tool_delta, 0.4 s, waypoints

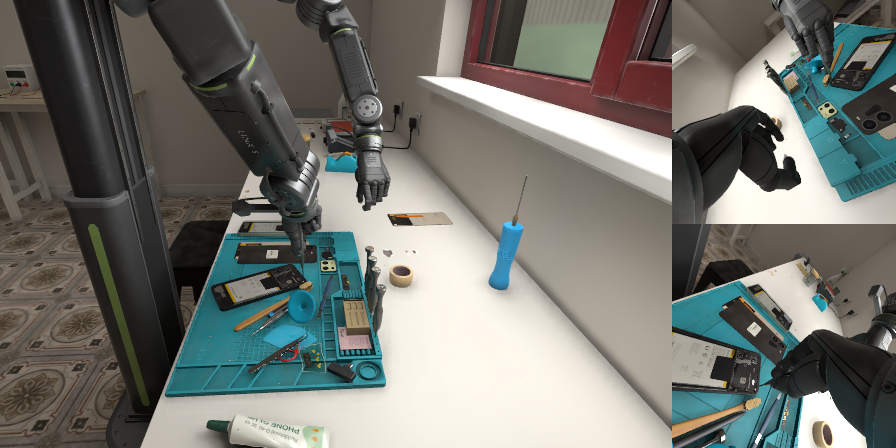R -60 348 589, 8 100 4, -4 -4 100, 1, tips 13 30 105, 19 40 105, 5 47 106, -8 35 52, -18 33 47. L 65 335 743, -6 100 0, -19 -1 98, 14, tips 14 -21 91, 14 -59 92, 5 -37 63, -8 -33 55, -18 -33 50. Base. Camera 1180, 1 45 89, 100 -2 0

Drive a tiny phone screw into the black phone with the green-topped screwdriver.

R498493500493505399499t500504499i500500500m500497499r500500500l500500500 L500500500500500500499t500500500i499501500m500500500r500500500l500501500 B500500500
